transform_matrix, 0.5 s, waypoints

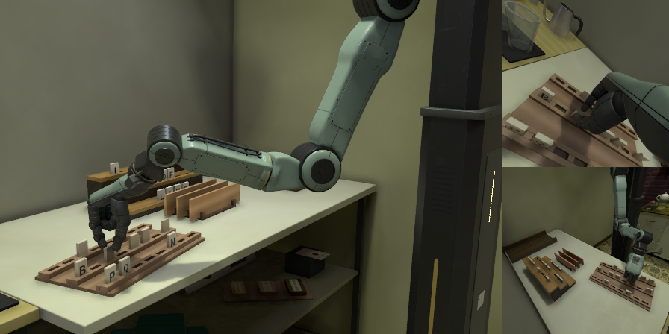R 496 448 61, 5 1 -100, 97 23 5, 4, tips 19 39 149, 21 73 151, 8 52 90, -13 48 79. Base. Camera -456 1198 477, 59 -78 -20, -80 -60 1
matrix: -0.234 0.971 0.049 0.496 0.972 0.234 0.006 0.448 -0.005 0.050 -0.999 0.061; gripper: 0.004; thumb: 0.019 0.039 0.149; index: 0.021 0.073 0.151; middle: 0.008 0.052 0.090; ring: -0.013 0.048 0.079
base: 0.000 0.000 0.000

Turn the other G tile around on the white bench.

matrix: -0.235 0.971 0.051 0.495 0.972 0.235 0.008 0.449 -0.004 0.051 -0.999 0.050; gripper: 0.000; thumb: 0.019 0.045 0.148; index: 0.022 0.065 0.150; middle: 0.008 0.052 0.089; ring: -0.014 0.049 0.079
